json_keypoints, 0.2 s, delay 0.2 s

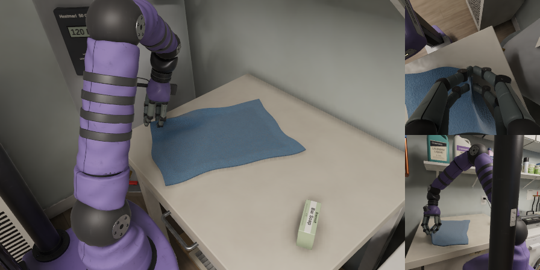R 342 311 973, -32 11 -94, 37 93 -2, 0, tips 18 -4 147, 18 7 148, -18 8 146, -18 -12 145. Camera 18 -472 1582, 42 65 -63, 80 -60 -9
{"arm": {"points": [381.0, 298.6, 1086.4, 338.7, 302.1, 973.7, 346.2, 320.7, 973.3], "thumb": [18.4, -3.9, 147.3], "index": [18.4, 7.2, 147.8], "middle": [-18.4, 7.6, 145.9], "ring": [-18.4, -12.4, 144.9]}}

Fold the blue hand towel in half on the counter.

{"arm": {"points": [344.0, 218.9, 1101.9, 301.4, 223.7, 989.3, 308.9, 242.2, 989.1], "thumb": [18.4, 4.4, 142.9], "index": [18.4, -6.5, 141.6], "middle": [-18.4, -0.7, 142.3], "ring": [-18.4, -6.3, 143.0]}}
